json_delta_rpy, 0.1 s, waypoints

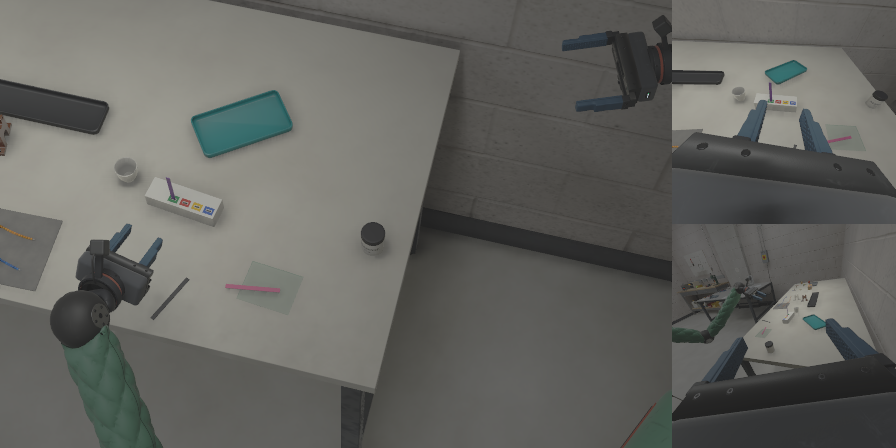R 692 -475 319, 51 86 -9, 86 -50 5, 110. L 920 254 190, 53 -75 -39, -84 -52 -15, 46. Camera 54 468 1746, 39 -28 -88, -58 -81 0

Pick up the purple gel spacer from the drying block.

{"right": {"position": {"x": -0.3, "y": 0.3, "z": 0.5}, "rotation": {"roll": 0.0, "pitch": -0.1, "yaw": 0.0}}, "left": {"position": {"x": 58.1, "y": -38.4, "z": -31.6}, "rotation": {"roll": 2.2, "pitch": 5.7, "yaw": 1.9}}}
